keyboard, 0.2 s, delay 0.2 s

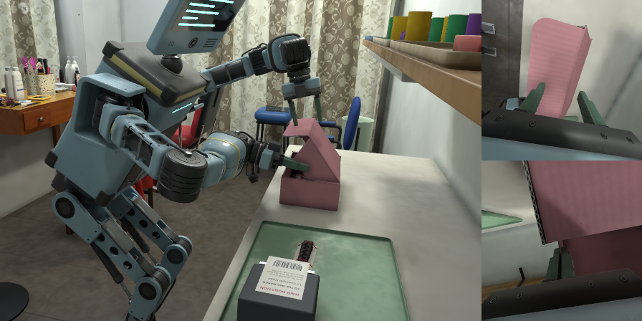R 194 366 1092, 96 20 -20, 20 3 98, 2. L 215 260 1232, 26 96 -6, 94 -27 -22, 63. Base. Camera 484, 1 31 95, 100 -4 0

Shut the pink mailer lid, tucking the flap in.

L> d9 f15 s2 j2 x28
